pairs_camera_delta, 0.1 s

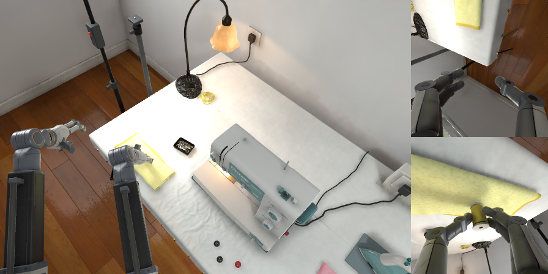R -261 76 1181, 6 5 100, -91 -40 7, 18, tips 0 -20 145, 12 12 146, -12 18 146. L -501 -6 1093, 12 -6 99, -61 78 12, 55, tips 0 37 145, 12 -36 146, -12 -35 146. Camera 1072, 2 -56 -83

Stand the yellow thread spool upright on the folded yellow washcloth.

R: position x=+0 y=+5 z=+6 grip=-15 thumb thumb_x=+0 thumb_y=+18 thumb_z=-8 index index_x=+0 index_y=-14 index_z=-6 middle middle_x=+0 middle_y=-15 middle_z=-5 | L: position x=+0 y=+0 z=+0 grip=+1 thumb thumb_x=+0 thumb_y=+1 thumb_z=+0 index index_x=+0 index_y=+0 index_z=+0 middle middle_x=+0 middle_y=+0 middle_z=+0
